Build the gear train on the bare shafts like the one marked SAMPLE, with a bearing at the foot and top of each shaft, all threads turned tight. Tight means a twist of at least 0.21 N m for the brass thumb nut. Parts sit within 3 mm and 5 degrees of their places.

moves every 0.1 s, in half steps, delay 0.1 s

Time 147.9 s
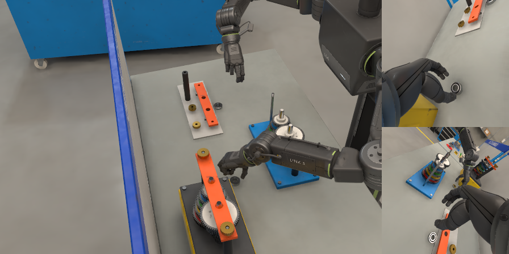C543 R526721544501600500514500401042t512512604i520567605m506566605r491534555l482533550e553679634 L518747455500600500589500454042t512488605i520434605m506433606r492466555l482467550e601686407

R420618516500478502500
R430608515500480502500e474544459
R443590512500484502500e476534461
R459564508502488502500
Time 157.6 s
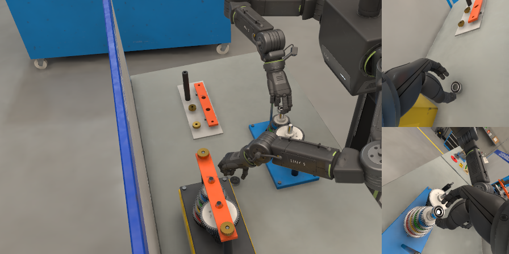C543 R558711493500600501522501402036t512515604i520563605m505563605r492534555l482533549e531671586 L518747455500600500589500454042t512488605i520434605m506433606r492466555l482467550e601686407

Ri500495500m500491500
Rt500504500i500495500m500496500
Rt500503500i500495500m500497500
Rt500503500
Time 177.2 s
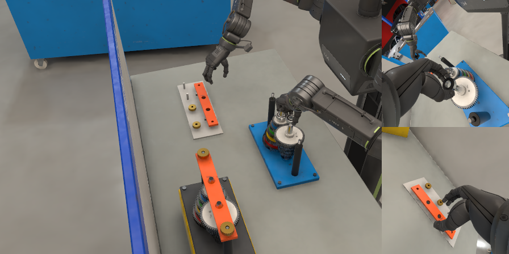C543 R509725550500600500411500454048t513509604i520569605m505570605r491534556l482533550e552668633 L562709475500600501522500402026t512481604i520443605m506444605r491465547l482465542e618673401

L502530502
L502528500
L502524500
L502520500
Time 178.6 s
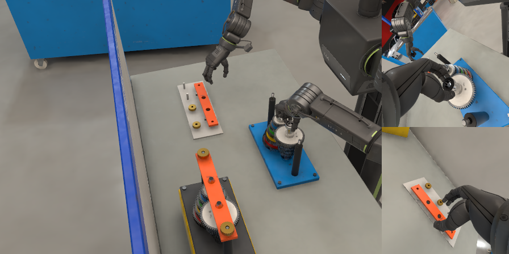C543 R509725550500600500411500453048t513509604i520569605m505570605r491534556l482533550e552668633 L562715475500600500522500402029t512484604i521442605m506442605r491465547l482465542e618675401

L502480500t500504500i500496500m500496500
L502482500t500503500
Lt501500500m500497500r500501503l500501501
Ll500502504
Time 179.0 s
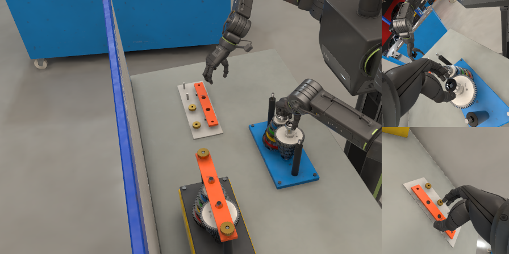C543 R509725550500600500411500453048t513509604i520569605m505570605r491534556l482533550e552668633 L562712475500600499522499402036t512487604i521438605m506438605r491465547l482465542e617674401

Li499499500r500501506l500501503
Lm500499500l501501505
hold
Lr500500502l501501503
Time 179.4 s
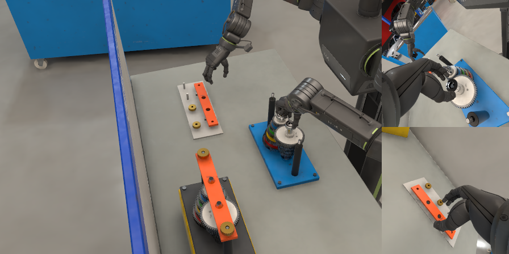C543 R509725550500600500411500453048t513509604i520569605m505570605r491534556l482533550e552668633 L562711475501600499522499402036t513485604i520436605m506437605r492466553l482467546e617674401

Lt500495500i500505500m500505500r500500502l500500502
Lm500508500
Lt500495500i500505500m500505500
Lt500496500i500505500m500505500
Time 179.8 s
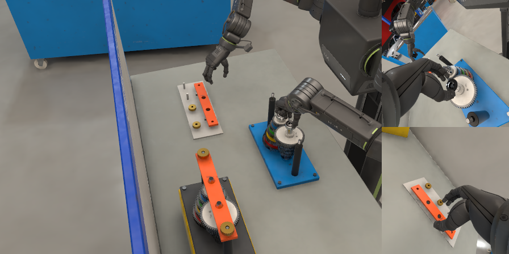C543 R509725550500600500411500453048t513509604i520569605m505570605r491534556l482533550e552668633 L562711475501600499522499402029t513482604i520440605m506441605r492466555l482467550e617674401

Lt500496500i500505500
Lt500496500
Lt500495499i500503499m500503499
Lt502481494i499510497m499510496r500500498l500500498
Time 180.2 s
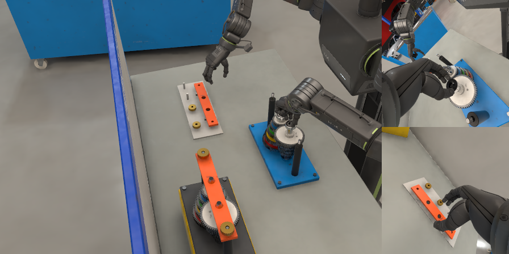C543 R509725550500600500411500453048t513509604i520569605m505570605r491534556l482533550e552668633 L562711475501600499522499402020t513477604i520446605m506445605r492466555l482467550e617674401

Lt500497500i500502500m500501500r500499500l501500500
Lt501489496i499506498m500505498r500500499l500500499
Lt499509502i501495501m500495502r500500501l500500501
Lt499508502i501495501
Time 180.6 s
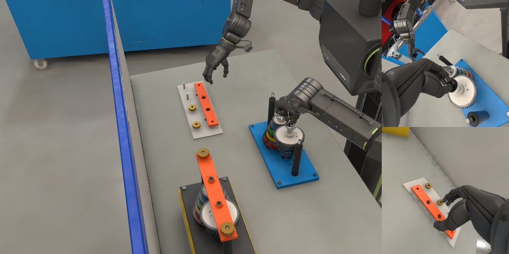C543 R509725550500600500411500453048t513509604i520569605m505570605r491534556l482533550e552668633 L562711475501600499522499402004t514467602i519451604m505450604r492466555l482467549e617674401

L502500500
L502502500
hold
L502502502
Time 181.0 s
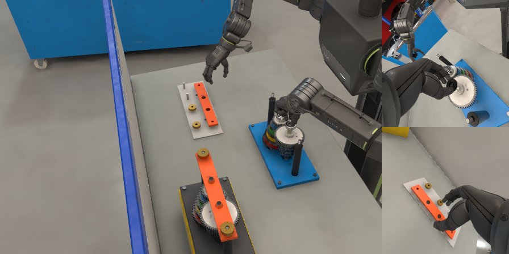C543 R509725550500600500411500453048t513509604i520569605m505570605r491534556l482533550e552668633 L562712475501600499522499402016t513475604i520446605m505447605r492466555l482467550e617674401

L502506502
L502514502
L502522500
L502530500
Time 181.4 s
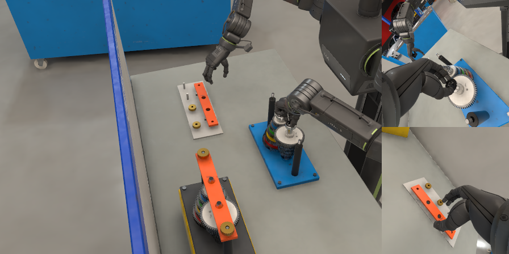C543 R509725550500600500411500453048t513509604i520569605m505570605r491534556l482533550e552668633 L562712475500600499522499402017t512476604i520447605m505447605r492466555l482467550e617675401

L502538498
R500500500 L502542498i500499501
L502542498
L502540500t502499500
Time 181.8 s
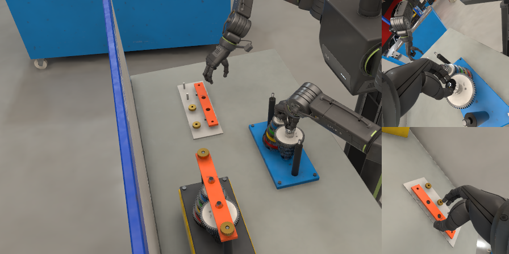C543 R510725550500600500411500453048t513509604i520569605m505570605r491534556l482533550e552668633 L561716475500600499522499402017t512476604i520447605m505447605r492466555l482467550e617676401

L502534500
Li500498501
L502524498t502497500
L502524496i500498501
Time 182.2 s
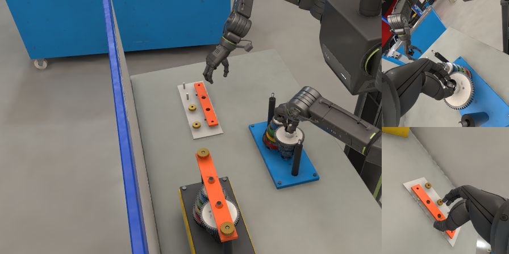C543 R510725550500600500411500454048t513509604i520569605m505570605r491534556l482533550e552668633 L562719476500600499522499402017t512477604i520448605m505447604r492466555l482467550e617677401

Lt502490498i500501500m500502500r500500499l500500499
Lt503483495i499505499m500505498r500500497l501500498
R498502498500502500500t500502500i500498500m500498500 L502522496t503482495m500506498r500500498
R488518497500508500500t500506500i500497500m500497500r500500499 L502510496t502489497i500500501m500499500
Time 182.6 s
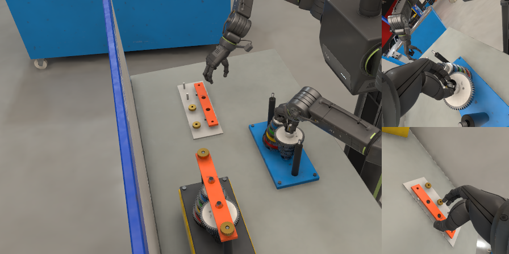C543 R510725550500600500411500453048t513509604i520569605m505570605r491534556l482533550e552668633 L562719476500600500522500402016t511478605i519448604m505449604r492466554l482467549e618677401

R474538495500516500500t500502500i500499500m500498500r500499500 L502498496t502503499i501490501m500486502r500500501l500500501
R457564492500526500500r500499500e467518465 L502488498t502513500i501483501m500479502r500500502
R447582491500532500500r500500501 L498476496t501516500i501482500m500483501
R450580493500532502500r500501500 L477464484498494500500t500511500i500489500l500500501
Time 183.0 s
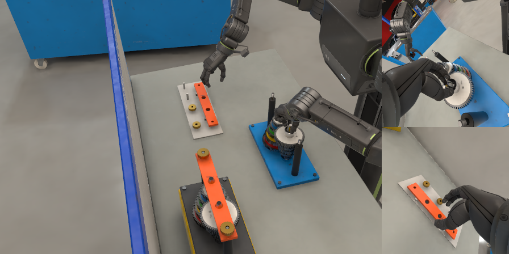C543 R506730550501600500408500460043t513512604i520567605m505568605r492533556l482533550e549670630 L562719475501600499522499402028t513480604i520440605m505439605r492466554l482467549e618677401

R458568496500528502500 L451460465500488502500i500497500
R472548497500520502500 L427456447500482502500t500501500e481484504
R482530498 L410452435502478500500e471482507
L401450428500474500500
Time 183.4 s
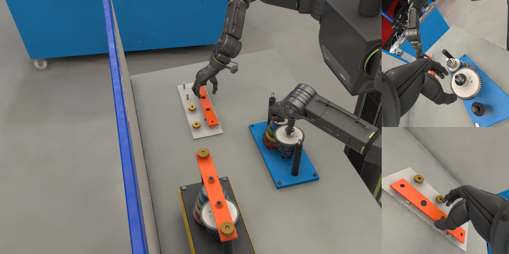C543 R498742549501600500403501476044t513511604i520568605m505568605r492534556l482533550e544675623 L555712470500600499527499404048t513491604i520430605m505430605r492466555l482467550e616675402

R498506502 L399450428500474500500
L410454435500476502500
L427462447500480502500
L449472463500486502500
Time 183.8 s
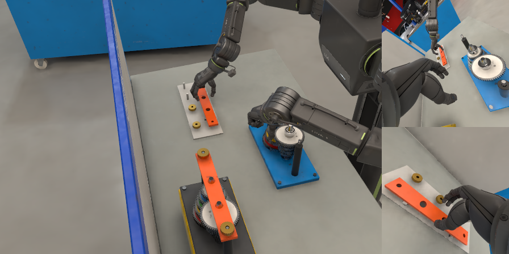C543 R497744548500600500402500478044t513511604i520568605m505568605r492534556l482533550e543676622 L538705459501600500540500409048t513491604i520431605m505430605r492466555l482467550e610673403

R502500500 L470482477500492502500
L485492488
hold
hold
